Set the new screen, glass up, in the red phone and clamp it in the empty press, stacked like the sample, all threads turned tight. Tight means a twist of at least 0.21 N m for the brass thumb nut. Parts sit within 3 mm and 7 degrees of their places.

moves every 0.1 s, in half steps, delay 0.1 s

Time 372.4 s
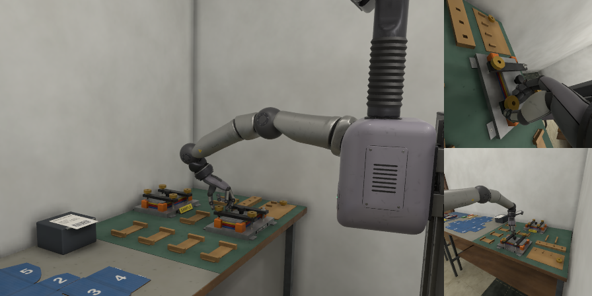C508 R500596570500600500600500499032t512517604i520561605m505562605r492534555e535523533

R522496521t502518497i499494499m500494499
R530498517t504518497
R537498510t505505500i500503501m500502501r500500502
R543498498t507507500r500500503
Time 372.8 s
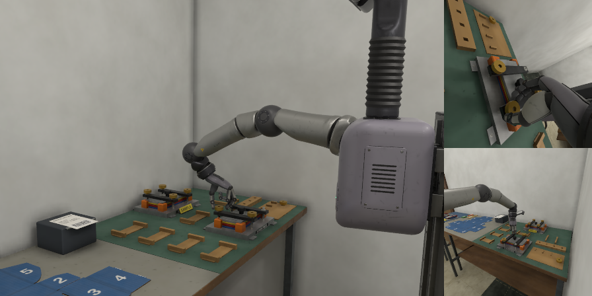C508 R502596572499600500600501499033t506511605i519556604m505556604r492534552e537521535

R540498487t509513500m500504501
R531498475t510521499i500502500
R520498471t509528499
R511498471t505533498
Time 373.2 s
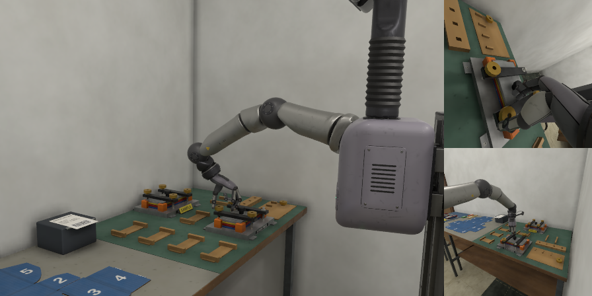C508 R505596570499600500600501499051t512497604i520560605m505560605r492534555e540516536

R499498474t502537496
R491498480t499540495
R487498490t496541493
R489498500t495540491
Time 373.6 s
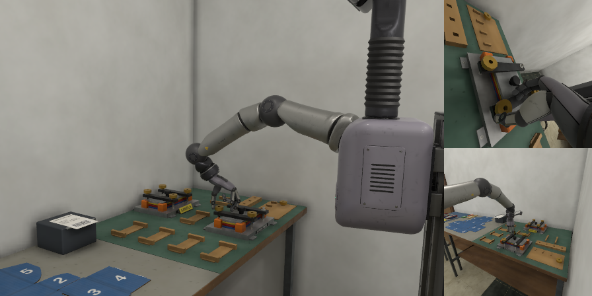C508 R504596567499600500600501499044t522504605i520561605m505561605r492534555e539515535

R496500511t494537490
R504498520t493534489
R512498527t494531489
R521498528t496529490
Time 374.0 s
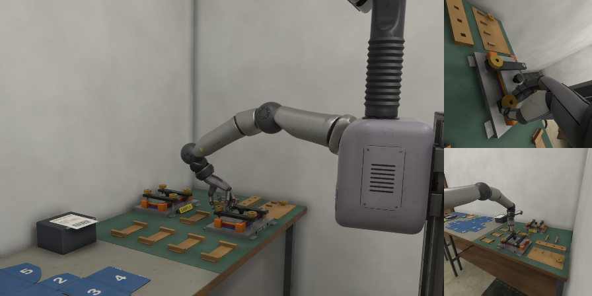C508 R500596569499600500600501499030t517518604i520561605m505561605r492534555e536520534

R530498524t499528490
R539496518
R547496508t505528491
R551498497t507530491
